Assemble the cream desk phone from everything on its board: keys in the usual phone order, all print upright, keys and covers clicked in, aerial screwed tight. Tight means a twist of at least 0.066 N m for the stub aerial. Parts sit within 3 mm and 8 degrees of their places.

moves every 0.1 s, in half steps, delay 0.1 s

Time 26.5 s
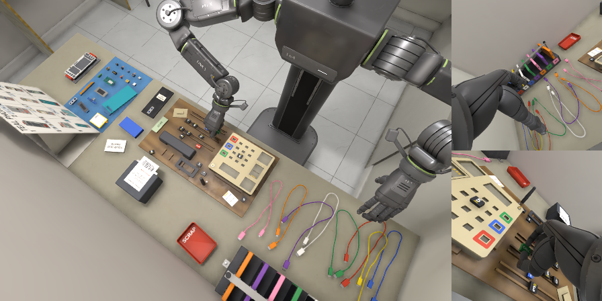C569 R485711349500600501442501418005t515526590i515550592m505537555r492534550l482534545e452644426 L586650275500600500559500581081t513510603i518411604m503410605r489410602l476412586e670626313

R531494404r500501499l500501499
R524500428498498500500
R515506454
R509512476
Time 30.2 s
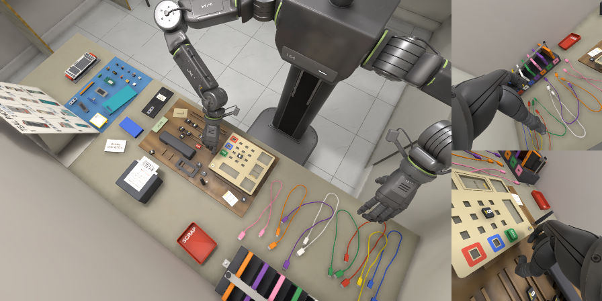C569 R482713338500600502488502401018t514518590i514560591m505537562r492534556l482533549e451639422 L586650275500600500559500581081t513510603i518411604m503410605r489410602l476412586e670626313

R458496533498436498500e498422502 Le500498498
R459498529498442500500e500440500
R457500529498442500500e500486518
R458504533498438500500
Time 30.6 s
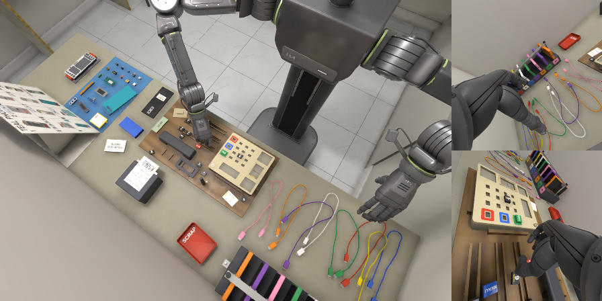C569 R476712344500600501526501403018t514518590i514560591m505537562r492534556l482533550e451627426 L586650275500600500559500581081t513510603i518411604m503410605r489410602l476412586e670626313

R464508534498436498500
R473512528498442498500
R484512520498456498500
R492510510500472498500
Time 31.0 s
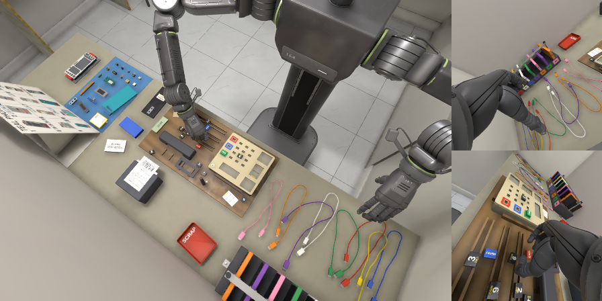C569 R468714350500600500560501420018t514518590i514560591m505537562r492534556l482533550e451632431 L586650275500600500559500581081t513510603i518411604m503410605r489410602l476412586e670626313

hold
R500500502500496500500
hold
hold
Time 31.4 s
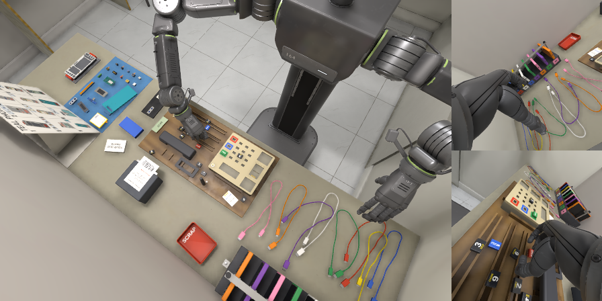C569 R467715351501600500569500427018t514518590i514560591m505537562r492534556l482533550e451635430 L586650275500600500559500581081t513510603i518411604m503410605r489410602l476412586e670626313

R502518502500500502500
R502536502
R502544502
R502538502
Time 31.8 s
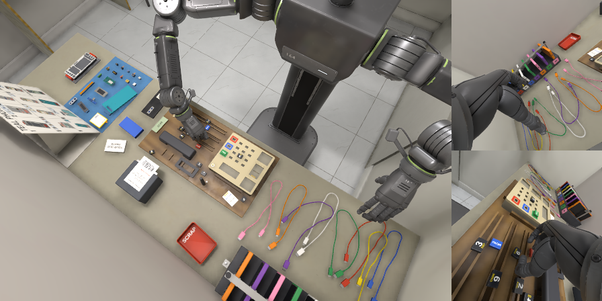C569 R467716351500600500569500427018t514518590i514560591m505537562r492534556l482533550e451636429 L586650275500600500559500581081t513510603i518411604m503410605r489410602l476412586e670626313

R502528502
R502518502t500503500i500498500
R500510502t500505500i500495500
hold
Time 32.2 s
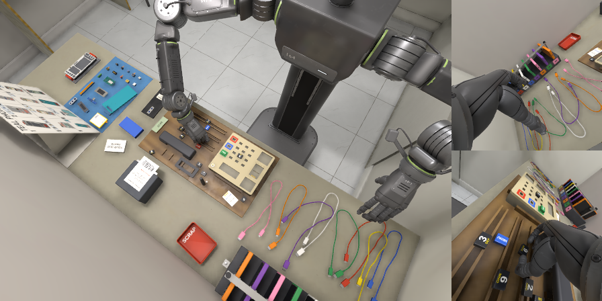C569 R467723351500600500569501427018t514518590i514560591m505537562r492534556l482533550e451639428 L586650275500600500559500581081t513510603i518411604m503410605r489410602l476412586e670626313

Ri500495500
Rt500502500i500495500
hold
Rt500498500i500499500
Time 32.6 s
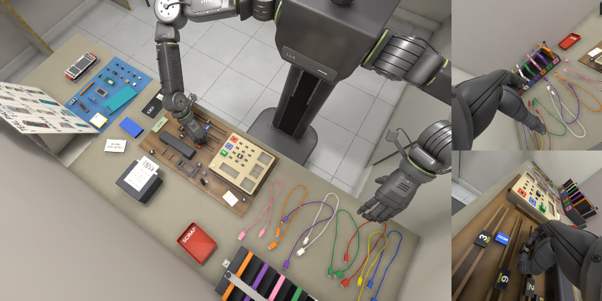C569 R467724351500600500569500427010t514523590i515555591m506537562r492534556l482533550e451639428 L586650275500600500559500581081t513510603i518411604m503410605r489410602l476412586e670626313

Rt500501499i500498499m500500499r500500499l500500499
Rt501503498i501497498m500500497r500500497l500500498
R500494502t501505499i501496499l501500498
R502484502i501496499m500500497l501500498
